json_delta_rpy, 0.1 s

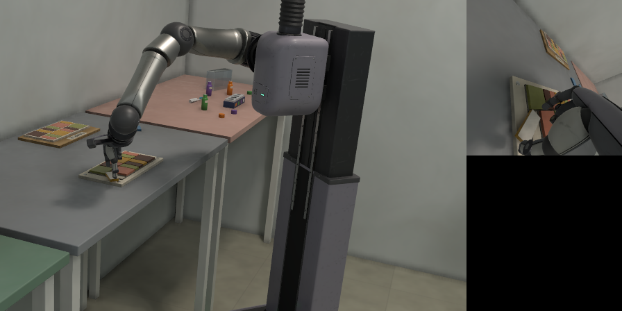R 517 -52 39, -9 -10 -99, -3 -99 11, 37, tips 13 5 104, 13 74 105, 5 36 62, -8 34 55. Base. Camera 969 1488 605, -44 -84 -30, -89 44 9

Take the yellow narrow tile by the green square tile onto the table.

{"arm": {"position": {"x": -1.0, "y": -0.1, "z": -3.1}, "rotation": {"roll": 0.1, "pitch": -0.4, "yaw": 0.9}, "grip": 0.44}}
